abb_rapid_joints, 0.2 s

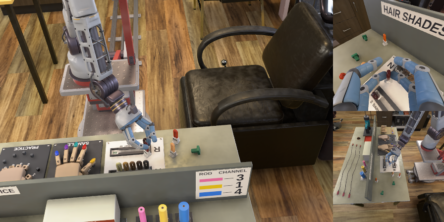R joints -19 26 138 -32 -37 100, 770 254 109, 56 53 -63, 69 -72 1, 24, tips 18 -20 147, 18 20 146, -18 9 144, -18 -10 144. Torso joints 405. Camera 1620 322 1077, -72 1 -69, 6 100 -5
MoveAbsJ [-19.3,26.3,137.9,-31.9,-36.7,99.8], vmax, fine, tool0;
g_MoveTo 24.3;
Set_thumb [18.3,-20.3,146.6];
Set_index [18.4,20.0,146.3];
Set_middle [-18.4,9.4,144.2];
Set_ring [-18.4,-10.1,144.1];
Set_torso [404.7];

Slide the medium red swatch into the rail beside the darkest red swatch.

MoveAbsJ [-12.1,26.3,137.7,-54.3,-39.9,106.2], vmax, fine, tool0;
g_MoveTo 24.5;
Set_thumb [18.3,-20.4,146.6];
Set_index [18.4,20.3,146.4];
Set_middle [-18.4,0.4,140.6];
Set_ring [-18.4,-1.4,140.6];
